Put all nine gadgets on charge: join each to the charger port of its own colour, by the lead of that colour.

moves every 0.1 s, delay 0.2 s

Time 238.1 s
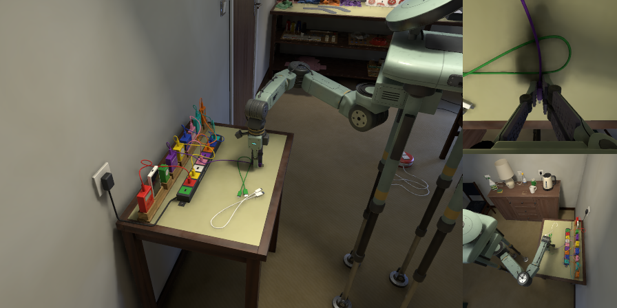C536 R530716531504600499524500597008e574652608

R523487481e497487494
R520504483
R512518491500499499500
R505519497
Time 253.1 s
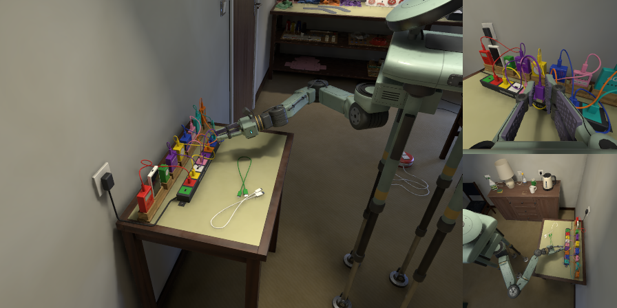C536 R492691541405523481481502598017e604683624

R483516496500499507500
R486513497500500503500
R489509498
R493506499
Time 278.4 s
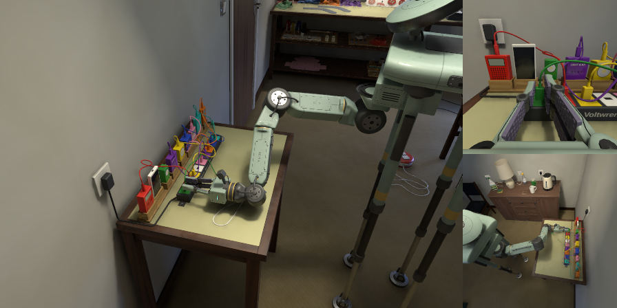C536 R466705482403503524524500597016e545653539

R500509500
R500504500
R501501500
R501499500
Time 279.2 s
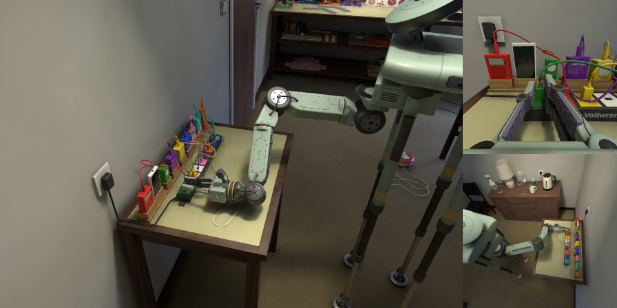C536 R466705482403505524524500597016e545652540

R501500500500500500510
R501500500500500500509
hold
hold
R502499500
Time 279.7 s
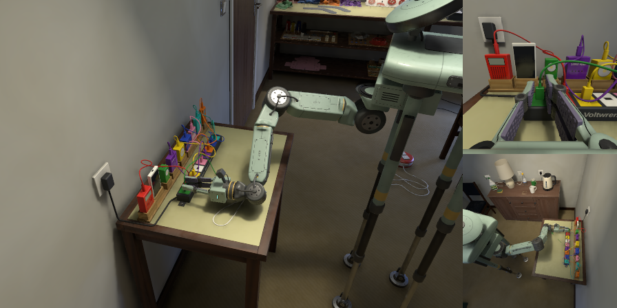C536 R467705482403505524524500597023e545652540

R511494497e501493497
R520488495500500500535e502488498
R524482493498501498500e503484501
R523478494496503495500
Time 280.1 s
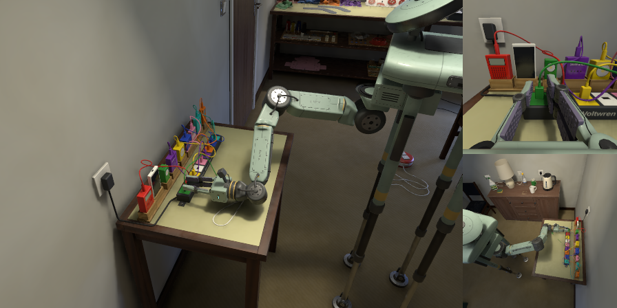C536 R469704482403505524524500597025e546651540

R519481495493506491500
R515486497490507489500
R513490497489507488500
R512492497489508487500
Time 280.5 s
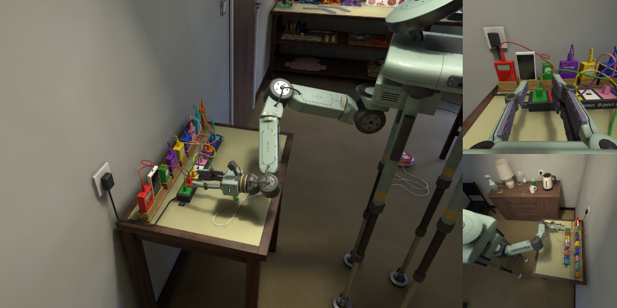C536 R478696479405514527528504596048e547644541

R512493497489508487500
R513493497489507488500
R513494497489507488500
R512495498489508488500e500500500
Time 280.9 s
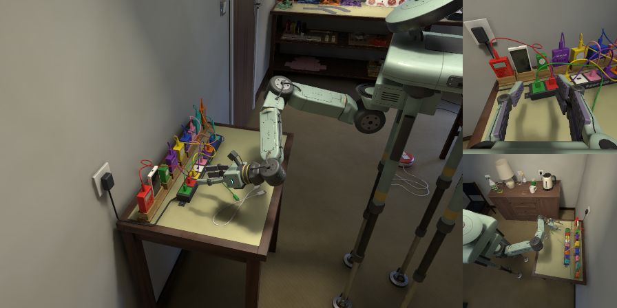C536 R484692478414537533541513591060e547643544

R512495500490508488500e501498503
R512495501490507488500
R512495504489507487500
R511495506489508487500e502496511
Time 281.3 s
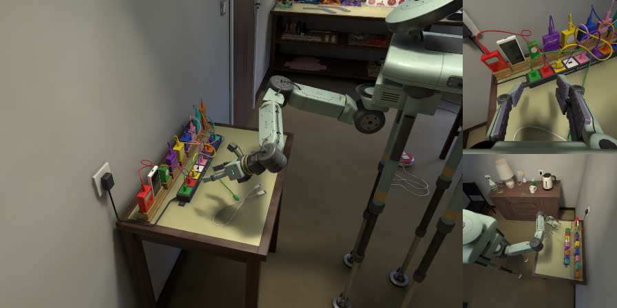C536 R490689478426558535553518583060e547643545

R509496509489508487500e504490512
R508496509489507488500e503495514
R507496511489507488500e501502514
R506497512489507487500e501505515
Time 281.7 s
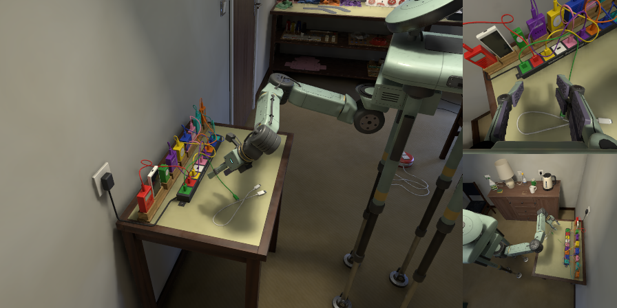C536 R495687480444577531566519573060e548641549

R505497512489508487500e503500515
R506497512489508487500e504495515
R505496513489507488500e503500516
R505497514489507488500e502505516
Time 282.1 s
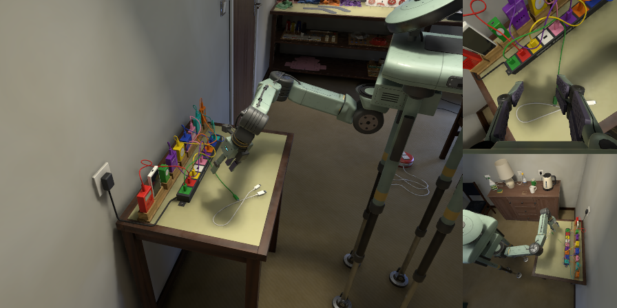C536 R498686485463590522577516561060e549642556

R506498514490507487500e502509516
R506498514489507487500e504503517
R506500513490507488500e506499518
R507503512491507489500e505503517
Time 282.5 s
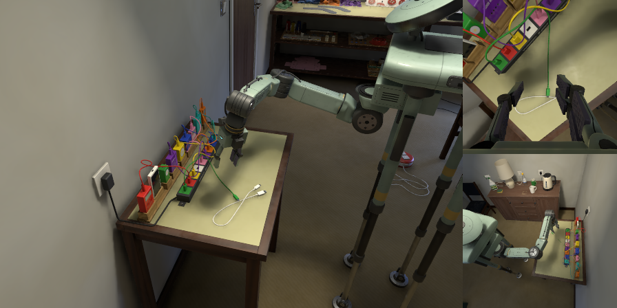C536 R500684491484598510586509550060e550643563

R507510508493505492500
R505514504496503495500
R504514500498501498500
R502511498
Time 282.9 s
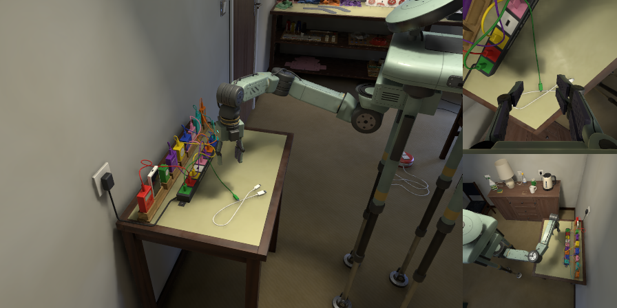C536 R503686496500600497591501541060e552645571

R501506499
hold
hold
hold
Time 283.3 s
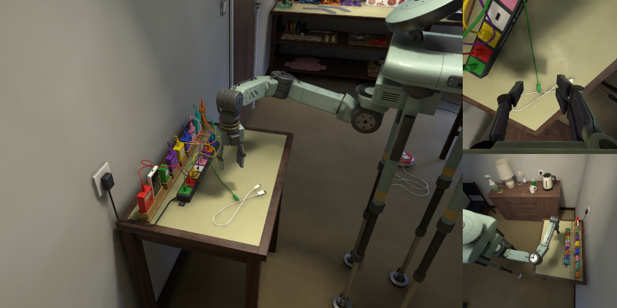C536 R504691496501600496592500540060e551649572

R502513492500498500462
R504526484500497500500
R506536479500495499500e494515490
R507540477500494500500e494516489
R506536482500495500500e495517491
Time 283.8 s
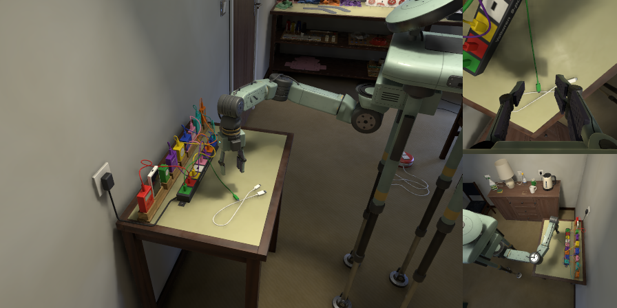C536 R505696493502600496591500542052e550652571

R503530489500497500500e497515495
R501523495
R501516499
R500507500
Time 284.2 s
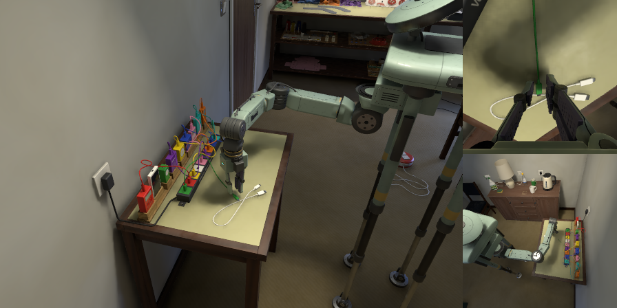C536 R508712485503600496587500549022e548659566

hold
R500502501500500500478
hold
hold
